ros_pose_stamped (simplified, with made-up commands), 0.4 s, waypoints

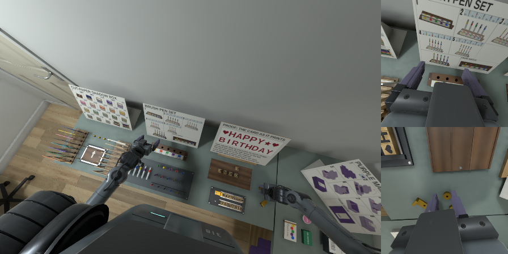R 208 -485 57, 0 0 -100, 99 12 0, 33. L 312 300 229, 67 0 -74, 0 -100 0, 94. Base. Camera 210 14 1006, 30 8 -95, 26 -97 0
right_pose: {position: {x: 0.2085, y: -0.4848, z: 0.0575}, orientation: {x: -0.662, y: -0.749, z: -0.001, w: 0.000}}
right_gripper: {position: 0.0332}
left_pose: {position: {x: 0.3118, y: 0.3000, z: 0.2287}, orientation: {x: 0.933, y: 0.000, z: 0.360, w: 0.000}}
left_gripper: {position: 0.0940}
base: {forward: 0.0000, left: 0.0000, turn_left: 0.000}

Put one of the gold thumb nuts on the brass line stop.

right_pose: {position: {x: 0.2164, y: -0.5031, z: 0.0477}, orientation: {x: -0.657, y: -0.753, z: 0.000, w: -0.003}}
left_pose: {position: {x: 0.3118, y: 0.3003, z: 0.2289}, orientation: {x: 0.933, y: -0.001, z: 0.360, w: 0.000}}
